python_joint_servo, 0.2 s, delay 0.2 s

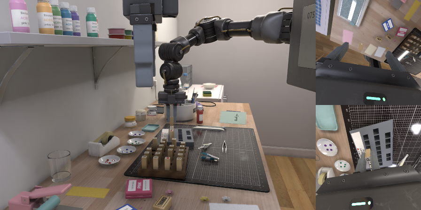R joints 97 51 -118 99 -67 1 49, 500 -406 803, 0 0 -100, -100 5 0, 14. L joints 131 28 -128 90 -75 35 144, 559 298 1071, 0 0 -100, 0 -100 0, 110. Torso joints 678. Base. Camera 537 675 1106, 2 -98 -22, -100 -2 -2
right.servo_j([1.692, 0.895, -2.063, 1.722, -1.165, 0.017, 0.857])
right.gripper.move(0.014)
left.servo_j([2.287, 0.496, -2.231, 1.571, -1.303, 0.616, 2.520])
left.gripper.move(0.110)
torso.move(0.678)
base.move(0.000, 0.000, 0.000)

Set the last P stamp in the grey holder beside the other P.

right.servo_j([1.624, 0.870, -2.101, 1.676, -1.077, -0.014, 0.837])
right.gripper.move(0.010)
left.servo_j([2.284, 0.497, -2.230, 1.573, -1.301, 0.613, 2.522])
torso.move(0.679)
